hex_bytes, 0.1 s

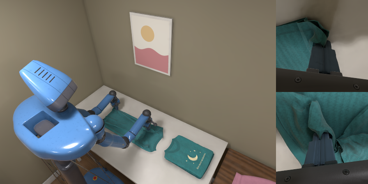R -12 1437 1167, 3 100 4, -48 5 -88, 4. L -348 1451 1483, 4 100 4, 85 -5 53, 4. Base. Camera 2286, -5 64 77, 100 8 0

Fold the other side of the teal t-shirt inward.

80F79E7D084A7FA884FFF80B82D7F47D5804751FFF800800800
